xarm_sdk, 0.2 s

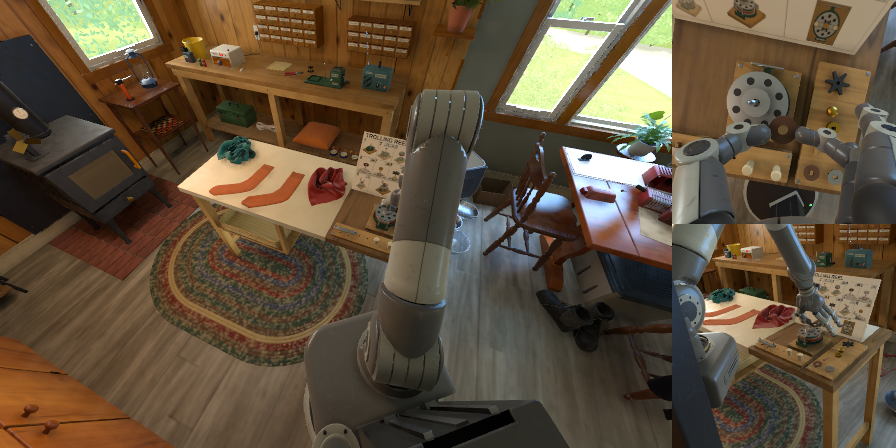R 587 -307 120, 29 -17 -94, -49 -87 0, 29, tips 0 -28 158, 30 100 174, 0 24 160, -30 100 173. Base. Camera 12 136 895, 59 -16 -79, -26 -97 0
arm.set_servo_cartesian([586.6, -307.1, 120.0, 180.0, -19.7, -29.5])
arm.set_gripper_position(163)
arm.move_thumb(0.0, -28.3, 157.9)
arm.move_index(30.3, 100.3, 173.9)
arm.move_middle(0.0, 24.2, 159.9)
arm.move_ring(-30.3, 100.3, 173.2)
base.move(0.0, 0.0, 0.0)

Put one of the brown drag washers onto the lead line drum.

arm.set_servo_cartesian([624.4, -290.5, 140.2, 179.4, -19.6, -26.7])
arm.set_gripper_position(81)
arm.move_thumb(0.0, -26.2, 156.6)
arm.move_index(30.3, 100.0, 174.1)
arm.move_middle(0.0, 20.3, 157.9)
arm.move_ring(-30.3, 100.7, 173.1)
base.move(0.1, 0.0, 0.0)
